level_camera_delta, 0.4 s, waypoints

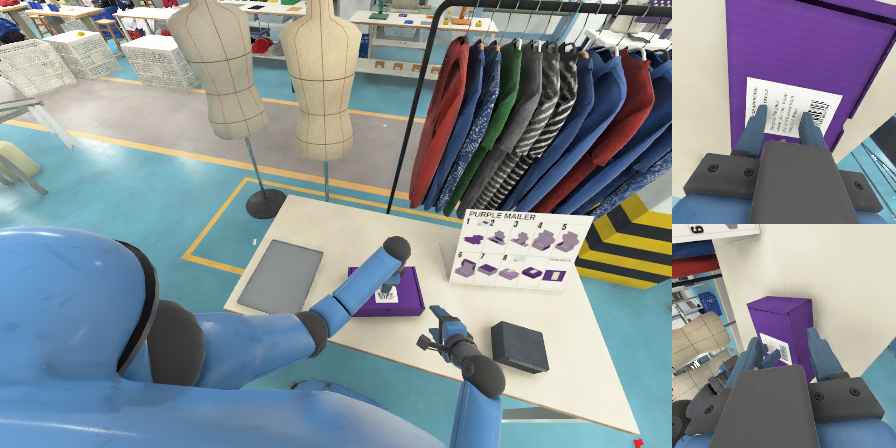R 291 727 230, -2 70 71, 2 71 -70, 60. L 170 789 377, 0 100 3, 2 3 -100, 44. Camera 882, 0 78 63, 100 0 0

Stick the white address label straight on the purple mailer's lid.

R515496496498500500500 L500497500500500500500
